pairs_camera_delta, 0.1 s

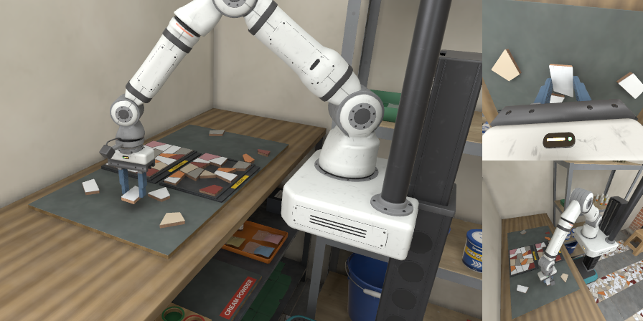R -286 81 1058, -4 92 40, -95 -15 26, 41. Base. Camera 573, 4 -91 -40

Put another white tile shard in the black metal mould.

position x=+41 y=-24 z=+41 rotation rx=+0.1 ry=+0.1 rz=-0.1 grip=-8 | base forward=+0 left=+0 turn_left=+0.0
